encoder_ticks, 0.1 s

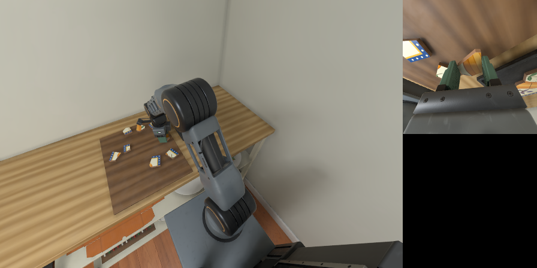R joints -7 29 102 0 49 124, 517 58 64, 0 0 -100, 89 -45 0, 46. Torso joints 462. Base. Camera 6 128 646, 56 -33 -76, -51 -86 0
1967,2373,3211,2049,2605,3454,46,462,0,0,2048

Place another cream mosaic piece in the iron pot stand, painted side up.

2038,2380,3195,2051,2615,3188,42,462,0,0,2048
